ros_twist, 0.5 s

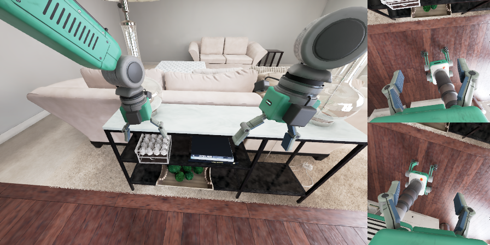R 359 -188 874, -2 14 -99, -3 -99 -13, 107. L 463 125 802, 1 -8 -100, 5 -100 8, 107. Base. Head 0 36. Camera 130 -1 1109, 81 0 -59, 0 -100 0

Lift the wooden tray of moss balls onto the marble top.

right_twist: {linear: {x: 0.032, y: 0.007, z: -0.113}, angular: {x: 0.65, y: 0.14, z: -0.19}}
right_gripper: {position: 0.096}
left_twist: {linear: {x: 0.028, y: 0.013, z: -0.142}, angular: {x: -0.41, y: -0.08, z: 0.29}}
left_gripper: {position: 0.096}
cmd_vel: {linear: {x: 0.000, y: 0.000}, angular: {z: 0.000}}
head: {pan: 0.00, tilt: 0.00}
